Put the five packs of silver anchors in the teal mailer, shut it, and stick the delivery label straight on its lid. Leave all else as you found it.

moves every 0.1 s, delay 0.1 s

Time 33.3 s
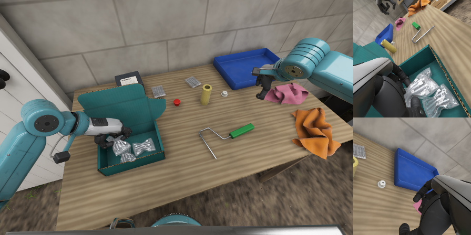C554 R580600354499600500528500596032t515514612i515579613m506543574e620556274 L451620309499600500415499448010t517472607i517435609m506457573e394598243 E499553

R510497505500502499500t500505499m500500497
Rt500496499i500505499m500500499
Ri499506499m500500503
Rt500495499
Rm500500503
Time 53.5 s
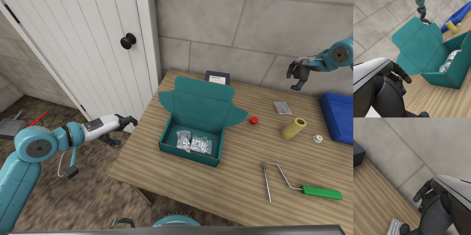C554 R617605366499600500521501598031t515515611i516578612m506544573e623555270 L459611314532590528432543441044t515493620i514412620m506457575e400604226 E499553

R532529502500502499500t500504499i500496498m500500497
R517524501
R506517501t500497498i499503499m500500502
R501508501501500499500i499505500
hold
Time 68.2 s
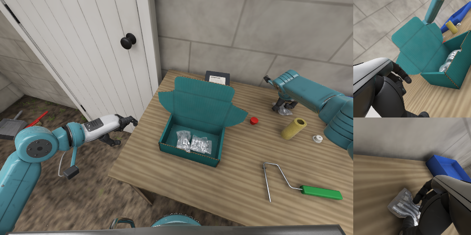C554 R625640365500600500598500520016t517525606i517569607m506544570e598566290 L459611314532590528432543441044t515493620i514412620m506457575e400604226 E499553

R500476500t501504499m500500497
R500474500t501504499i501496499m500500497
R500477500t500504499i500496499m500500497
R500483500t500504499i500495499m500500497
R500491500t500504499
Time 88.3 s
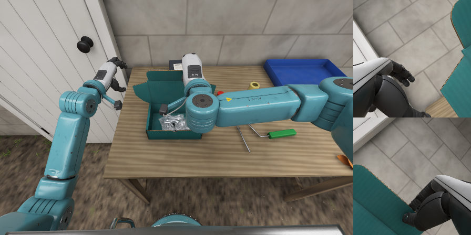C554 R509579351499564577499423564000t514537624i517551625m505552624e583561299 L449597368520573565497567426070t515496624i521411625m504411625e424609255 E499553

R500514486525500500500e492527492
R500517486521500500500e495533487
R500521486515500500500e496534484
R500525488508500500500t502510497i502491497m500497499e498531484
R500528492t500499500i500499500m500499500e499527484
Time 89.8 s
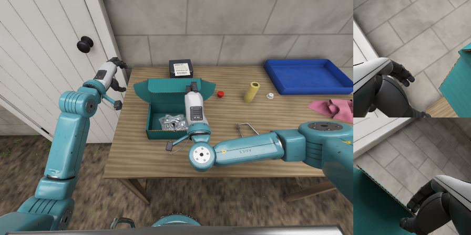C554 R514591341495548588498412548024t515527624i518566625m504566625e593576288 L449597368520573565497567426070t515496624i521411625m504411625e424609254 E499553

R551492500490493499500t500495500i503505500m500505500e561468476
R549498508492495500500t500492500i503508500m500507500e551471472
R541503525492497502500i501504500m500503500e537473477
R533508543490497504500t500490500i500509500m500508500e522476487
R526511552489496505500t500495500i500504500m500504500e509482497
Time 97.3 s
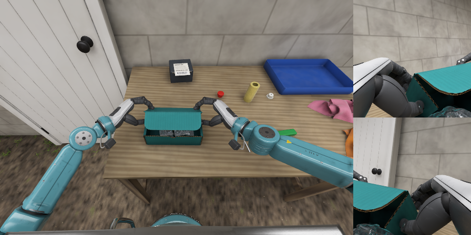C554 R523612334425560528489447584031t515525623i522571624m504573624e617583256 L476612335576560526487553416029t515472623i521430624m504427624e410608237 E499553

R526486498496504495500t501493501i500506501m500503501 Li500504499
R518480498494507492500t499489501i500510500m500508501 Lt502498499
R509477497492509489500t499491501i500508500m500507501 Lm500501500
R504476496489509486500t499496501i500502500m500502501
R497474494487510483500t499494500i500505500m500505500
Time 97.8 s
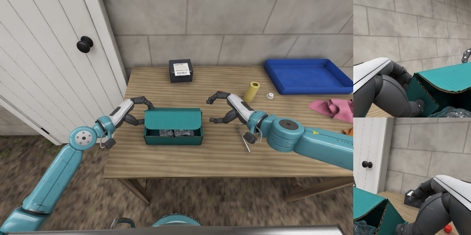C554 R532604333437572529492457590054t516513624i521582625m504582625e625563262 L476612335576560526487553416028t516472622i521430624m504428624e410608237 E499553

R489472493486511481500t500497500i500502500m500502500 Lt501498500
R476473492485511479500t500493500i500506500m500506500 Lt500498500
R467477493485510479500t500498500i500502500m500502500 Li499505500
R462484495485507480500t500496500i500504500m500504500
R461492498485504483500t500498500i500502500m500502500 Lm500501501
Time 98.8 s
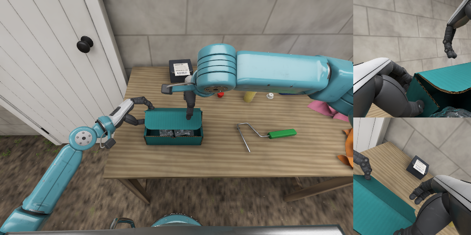C554 R508594328492599491501509600068t515505624i521588625m504588625e585549301 L476612335576560526487553416028t515472623i521431625m504428625e410608237 E499553

R481507500490500495500 Lt500499499
R490503500
R497501500 Lt500499500
hold
R500500500500500500500
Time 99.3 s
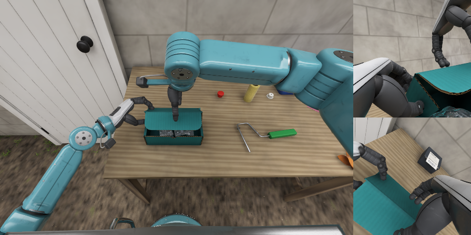C554 R500596327499597477502523597067t515506624i521588625m504588625e573549304 L476612335576560526487553416028t514473623i521431624m504428624e410608237 E499553

Li499504499
hold
hold
hold
hold
R501509500500499500500i500499500 Li500503500m499500500
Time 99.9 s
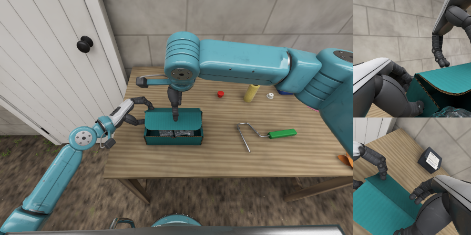C554 R500596328499597477502523597067t515506624i521588625m504588625e573549304 L476612335576560526487553416028t514473623i520431624m504428624e410608237 E499553

R501517500501498500500t500505500i500496500m500498500
R501519498506498500500t500502500i500497500
R500514497513499500500t500505500i500494500m500495500
R500511496517500500500t500504500m500495500 Li500503499m501500500
R500510496518500500500t500505500i500495500m500495500 Lt501498500
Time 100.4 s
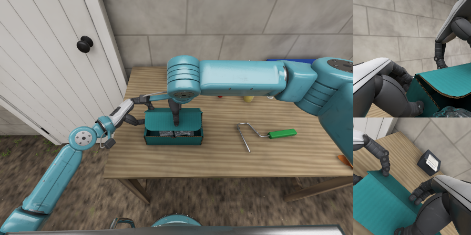C554 R500604327500600492500508600058t515510624i521582625m504584625e574553303 L476612335576560526487553416028t514473623i521431624m504428624e410608237 E499553

R500510497519500500500t500499500i500496500m500495500
R500510497519500500500t500504500m500499500e496506499 L499499500t501499500i500501500m500499500
R500511496519500500500t500506500i500497500e493507499 L491499500t501500500i501498500m500498500
R500511496519500500500t500509500i500497500m500499500e491510499 L481498501t502499500i501498500m500499500
R500513495519500500500i500496500m500497500e489513498 L473497501499500503500t502503500i500494500m500497500
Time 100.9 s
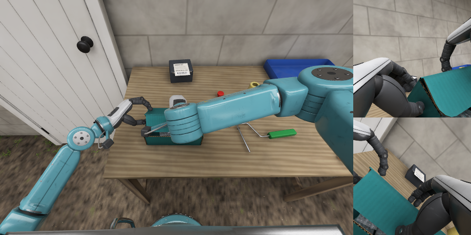C554 R500609327500597526500474597050t515515624i521578625m504581625e572557303 L472612335576560526487553416030t514474623i521431624m504426624e407607236 E499553

R500515494518500499500i500495500 L469496500498502508500t501500500i500498501m500501500
R500518492518500499500t501505500i500495500m500497500 L473494498496504516500t500503500i500497501m500500501
R500519492517500500500t501505499i500495499m500497499 L479493497494506523500t500504501i500499501m500501501
R500516494506500500500t501506499i500495499 L483492497493506526500m500501501
R500511496494500500500 L483492498493506527500t500500501i500501501m500502500
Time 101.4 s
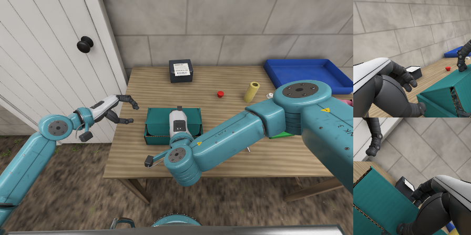C554 R500616324500586550500450586043t515518624i521576625m504577625e566565301 L458610333555582516466539414036t515478624i521427625m504426625e394598242 E499553

R501507498486500499500m500498500e507496501 L483492497493506527500i499500500m500501500
R500505499482500500500e509493502 L484493497493506527500t500492499i500504500m500502500
R500503500481500500500t500503500i499495500m500497500e510493501 L484494497492506526500t500496500i500505500m500505500
R500503500481500500500t500503500 L485494497493507525500t500496500
R501503500481500500500t500503500i500496500m500497500 L487494497494505521500i500504500m500505500
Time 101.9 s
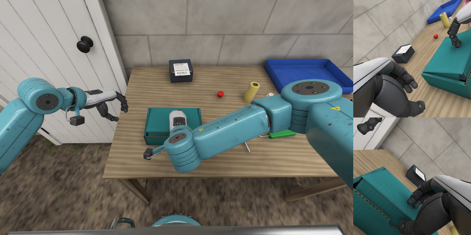C554 R500618322500596526500474596036t516523624i521573625m504575625e570563301 L449608331516599501447510416027t515473624i521431625m504430625e389588254 E499553

R501504501480500500500t499497501i500501501m500499501 L491496498496504516500t500497499m500501499
R500504502480500500500 L495498499497502509500t500491498i500507499m500503499
R500504503481500500500e503494501 Lt500499500i500501500m500501500
R500503503483500500500i500501500 Lt500495499i500504499m500502500
R500502502486500500500t500498500i500501500m500501500 Lt500503501i500499500m500499501
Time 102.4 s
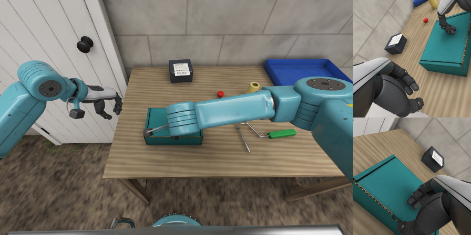C554 R500620322500599489500511599038t515520625i521574626m504574626e574561301 L445606331497600495443494418017t515468623i521437625m504435625e389583262 E499553

R500496501492500500500i501502499m500502500 Lt500504501i500498501m500500501
R500489500 Li500497501
R500479500t500496500i500504500m500503500
R500475500t500498500i500501500m500502500
R500477500t500496500i500503500m500503500
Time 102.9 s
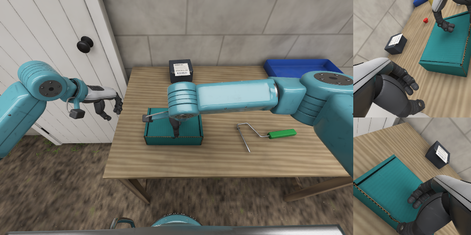C554 R500613322500598482500518598045t515517625i521578625m504577626e574557302 L445606331497600495443494418021t515471624i521435626m504434626e389583262 E499553

R500483500
R500491500
hold
hold
hold
B500500505
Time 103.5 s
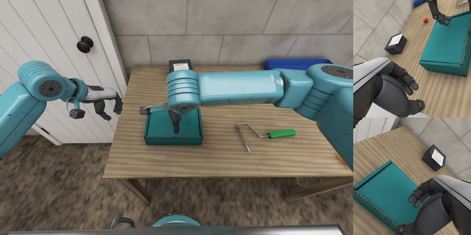C554 R500609322500598482500518598049t515515625i522579625m504579626e574555303 L445606330497600495443494418022t515471624i521435626m504434626e389583262 E499553

B501500519
B501500537
B501500550
B501500556
B501499553
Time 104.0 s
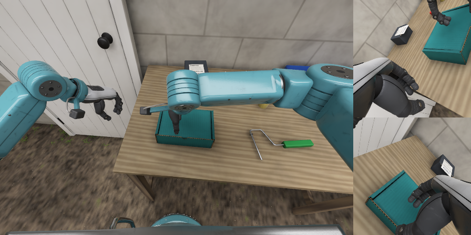C554 R500609322500598482500518598049t515515625i522580625m504579626e576555301 L445606330497600495443494418022t515471624i521435626m504434626e390583265 E499553

B501499541
B501500523
hold
hold
hold
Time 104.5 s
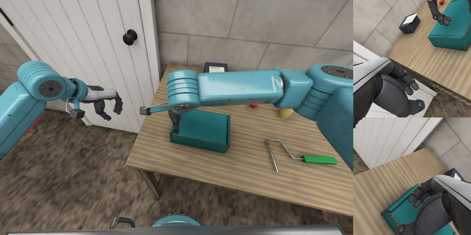C554 R500609322500598482500518598049t515515625i522580625m504579626e574555303 L445606330497600495443495418022t515471624i521435626m504435626e389583262 E499553

hold
hold
R503501504498494500500i500499500
R507502509495487500500t500501500i500498500m500499500
R512503516490478499500
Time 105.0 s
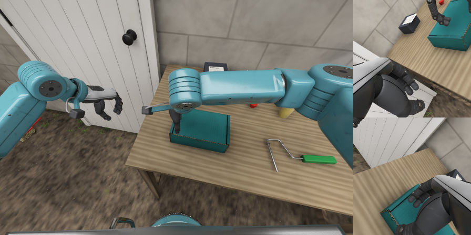C554 R502609323502598479492521597049t515515625i521579625m504579626e577555302 L445606331497600495443494418022t515471624i521435626m504435626e389583262 E499553

R515502521487469497500t500503500i500498500m500497500
R518498528485462494500t500504499m500498499
R521495532483457491500t501509499i499495500m500497499
R521496532484454488500t500501500i500499500m500499500
R520499530486453486500t500505500i500496500m500497500
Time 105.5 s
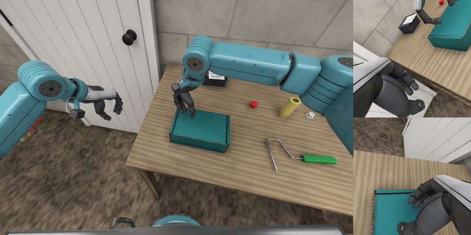C554 R513608337535587465440550562038t516521624i521575625m504575625e574550304 L445606330497600495443494418022t515471624i521435626m504435626e389583262 E499553

R521503528489454484500t500499500i500498500m500499500
R522506527492454482500t500502500
R523507526495453480500t500508498i500494499m500497499
R524504526499453480500t500502500i500497500m500496500
R525501528502453480500t500502500i500498500m500499500e489494499
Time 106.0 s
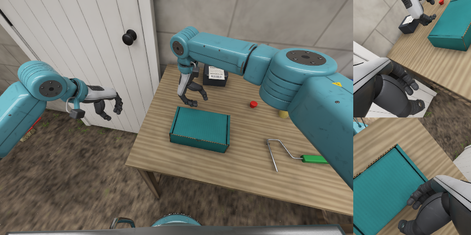C554 R524610351574567496433574503030t515526623i521570625m504573625e555549305 L445606330497600495443494418022t515471624i521435626m504435626e389583262 E499553

R527500529505453480500t500498501m500500501
R527504530509454481500t500498500
R528509531512454483500t500504500i500497500m500498500
R529517532514454485500t500501500i500499500
R529522532515455488500t500502500i500499500e545501497
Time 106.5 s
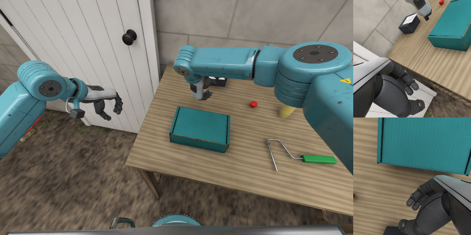C554 R539612371560533573479594475027t515526624i521568625m504570625e565547305 L445606331497600496443495418022t515471624i521435626m504435626e389583262 E499553

R526522527515460492500t501508498i500494499m500496499
R521518520514465495500t500499500i500500501m499500500
R515513512511474497500t500506499i500496499m500498500
R509508507507483499500t499496501i500502500
R504504504503492500500
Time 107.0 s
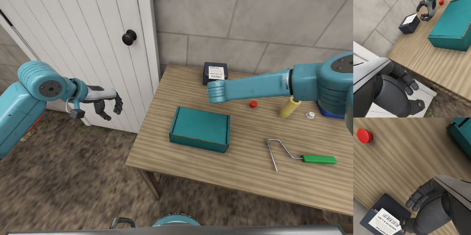C554 R547619382514510599499600490021t515530623i521565625m504568625e583549302 L445606331497600495443494418022t515471624i521435626m504435626e389583262 E499553

R502501502501497500500
hold
hold
hold
R501503508t500501500
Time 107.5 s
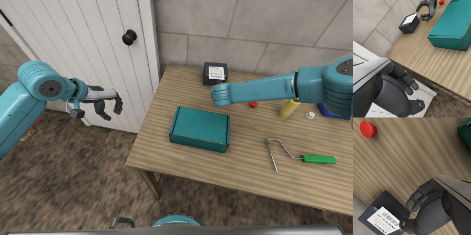C554 R548620382511509599499600491025t515527624i521567625m504567625e584550301 L445606331497600495443494418022t515471624i521435626m504435626e389583262 E499553

R502506517t501506499i500497500m500499500
R503509524t501500500i500501500m500501500
R504508526t501505499i500497500m500498500
R503505523t500499501i500499501
R502502519t499500500i500499500m499500500
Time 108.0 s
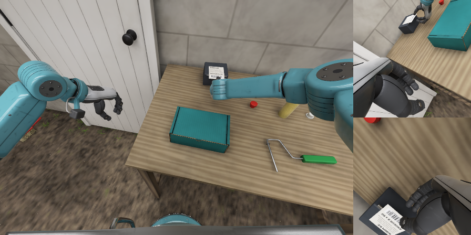C554 R549623393512509599499600491020t516530624i521565625m504566625e577554302 L445606331497600495443494418022t515471624i521435626m504435626e389583262 E499553

R502501517t500506499i500496499m500498500
R502500515t500499500i500499499m500499500
R501500509t500505499i500495499m500498500
R500500503t500498501i500500501
Rt500502500i500500501
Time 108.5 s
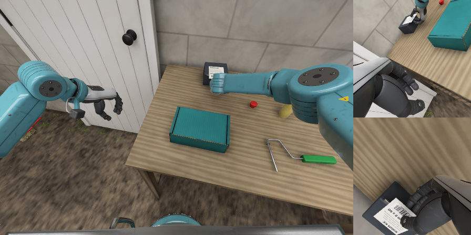C554 R550623399511509599499600491015t515532624i521562625m504564625e572556303 L445606331497600495443494418022t515471624i521435626m504435626e389583262 E499553

Rt501508498i500496499m500497499
Rt500502500i500496500m500496500
Rt499501501i500496500
Rt499499502i500498501m500497501
Rt499501501i500496500m500496500
Rt500504500i500495500m500496500
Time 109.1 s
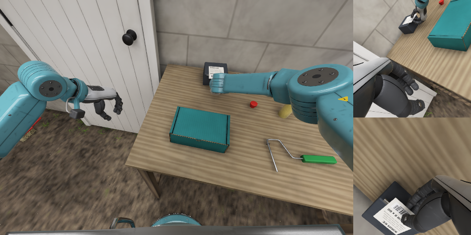C554 R550623399511509599499600491009t515535624i521558625m504560625e572556303 L445606331497600495443494418022t515471624i521435626m504435626e389583262 E499553

Rt500505500i500495500m500495500
Rt500505500i500495500m500496500
Rt500505500i500497500m500495500
Rt500502499i500498499m500499500
Rt501509496i499493497m500498499
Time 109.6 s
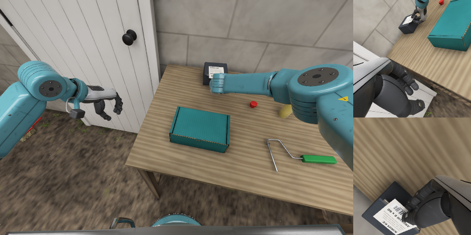C554 R550623399512509599499600491000t515539625i521553626m504553625e572556303 L445606331497600495443494418022t515471624i521435626m504435626e389583262 E499553

Rt502516494i499488495m501497498
Rt502520492i499486494m501495497
hold
R500497500 L504500501500502500500
R500491500m500494497 L511500503500506500500
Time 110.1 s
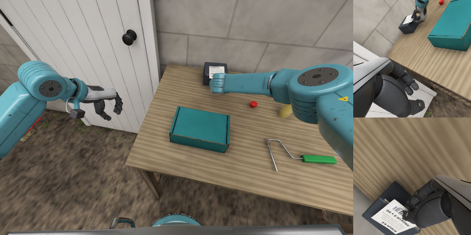C554 R550623399512509599499600491000t516541624i523550625m505553625e572556303 L445606331497600495443494418022t515471624i521435626m504435626e389583262 E499553

R500485499 L522500505501512499500
R500481498 L534500508501518499500
R500476495498500500500 L543500511501523499500
R499471489496500501500e515470501 L550500512501527498500
R494472477495500501500 L553500513502529498500
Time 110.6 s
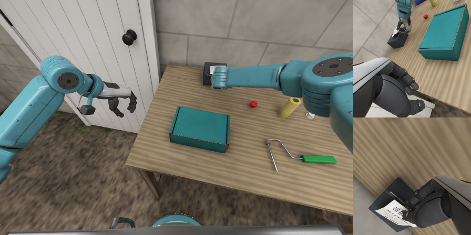C554 R549613398511511599499599489000t516541624i524550625m504553625e578546303 L461607335497600497421496439022t515471624i521435626m504435626e401584274 E499553

R487479464496501500500 L554500513502529498500
R481488453498502500500 L555500513501529498500
R478494447499503500500 L554500513500529497500
R478497445499503500500 L551499513501528497500
R478498444499503500500 L546499512501525498500
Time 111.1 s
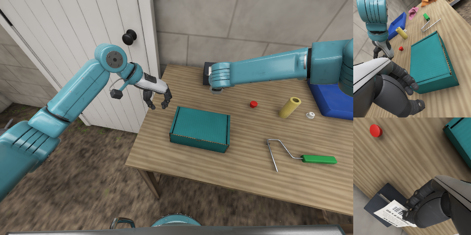C554 R543605379513515598498599485000t516541624i524550625m504553625e584538302 L487607341500600499402500482022t515471624i521435626m504435626e420580288 E499553

R479499443498504501500t503518493e496495501 L537500510501520499500
R479500442497504501500e489496503 L525500507500514499500
R479500442496504500500 L514500504500508499500
R478500443495504500500
R479501446495504501500m500493496
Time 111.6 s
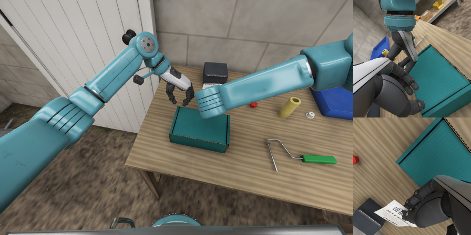C554 R531605346519520596496598480000t516541624i524550625m504553625e579536303 L504606345502600499401503515022t515471624i521435626m504435626e439572296 E499553

R480503450496503501500
R484504459496502501500
R488504471497501501500
R493503483
R497502493
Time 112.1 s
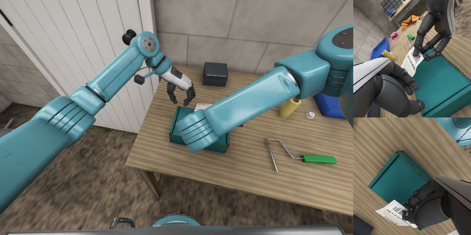C554 R523606325522527594494596474000t516541624i524550625m504553624e571540305 L504606345502600499401503515022t515471624i521435626m504435626e439572296 E499553

hold
Ri496487494
R500500501499500500500
hold
hold
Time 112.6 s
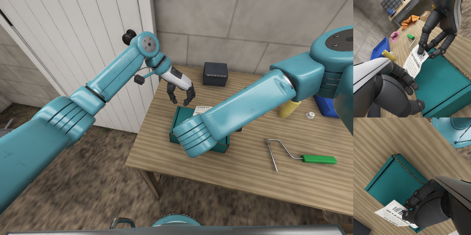C554 R522607324522528593494596473000t516541624i524550625m504553624e571540305 L504606345503600499401503515022t515471624i521435626m504435626e439572296 E499553

R499504499497501503500
R499508499494501507500 L502501500
R499512499491501510500 L509502498
R500513498489501511500 L517504496
R499513499488501511500 L524505494
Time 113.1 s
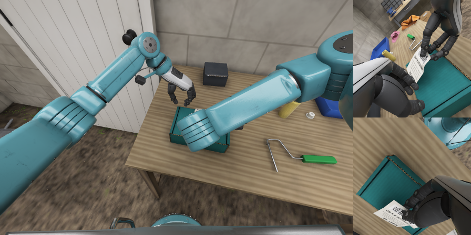C554 R522610324521537591485593466000t516541624i524550625m504553624e576542304 L506607345503600499401503515022t515471624i521435626m504435626e440572296 E499553

R499513500488501510500 L528507493
R500511500486500508500 L529509493e517499499
R501508501485500506500 L527512494e515497499
R500505502487500504500t504518493i495486494m501492496 L523514495e512496500
R500504502489500503500 L520517495e510497500
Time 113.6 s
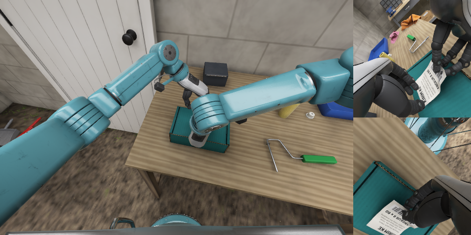C554 R521617323514562577470577444000t516541624i524550625m504553624e586544301 L520612341502600499401502515022t515471624i521435626m504435626e450571296 E499553

R500503501 L515517497e508497499
L509517498e505498499
R500500500500500500500 L504515499e502499499
Rt503515494i496489494m500495497 L501512499e501501499
Rt501505498i498497498m500498499 L500507500e500501499
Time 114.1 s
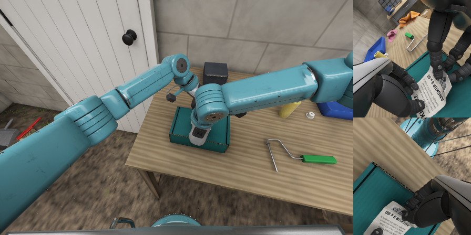C554 R521618323513568572469572438000t516541624i524549625m505553624e586544301 L526620340502600499401502515022t515471624i521435626m504435626e453570296 E499553

Rt500499500i501501500m500501500
Ri501501500m500501500
Rt501498500i501502500m500502500
Rt500498500i501503500m500502500 Lt499500500m500500499
Rt500494500i501508500m500506500
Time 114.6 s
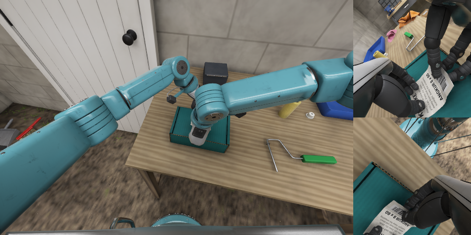C554 R521618323513568573469572438000t516538624i524551625m505555625e586545301 L526621340502600500401503515022t515472624i521435626m504435626e453570296 E499553

Ri500511500m500506500
Rt499497500i497511500
Ri497508500m500502500 L500503500m500500501
Ri496505501
Ri499498501
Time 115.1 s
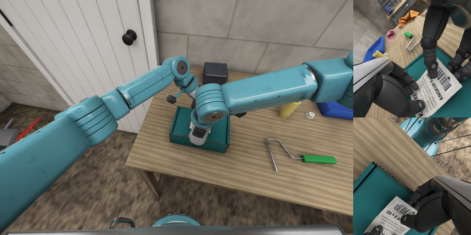C554 R522618324513568573469572438014t515534624i522563625m504562625e586545301 L526621340502600499401502515022t516471624i521435626m504435625e453570296 E499553

Ri500496500m499501500
hold
hold
R499500497i500499500
R498500493t500499500i500501500m500501500 Lt498500501
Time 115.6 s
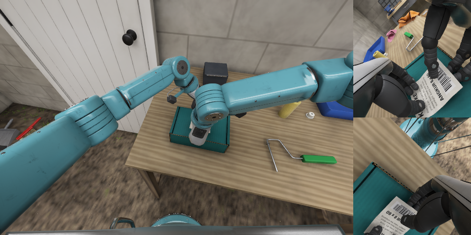C554 R521618323513568572469572438013t515534624i521561625m504563625e586545301 L526621340502600499401502515022t516472624i521435626m504435626e453570296 E499553

R498499489m501500500 Lm499499500
R497498486t500496500i500503500m501501500
R496497483i500503500m500501500
R495495480t500497500e494496502 L499503501t498501500
R496488477t500494500i500505500m500505500 L499498500m501501500
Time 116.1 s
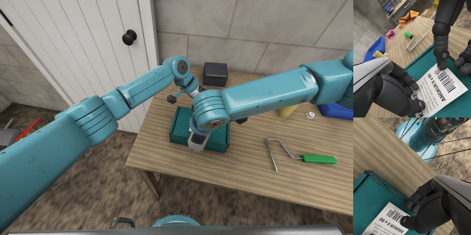C554 R520617317513568573469572438017t515531624i521563625m504564625e585545301 L526621340502600499401502515022t516471625i521435626m503434626e453570296 E499553

R499481477t500497500i500503500m500502500 L498493498t498501499e491497503
R511479481499502500500t500493500i500507500m500507500 L497491491e481498504
R525480485499505500500t500498500i500502500m500502500 L496493483t501500500e475500503
R534481489500506500500t500493500i500507500m500507500 L496500481t501500500e479504500
R537482491500506500500t500498500i500502500m500502500 L497506484
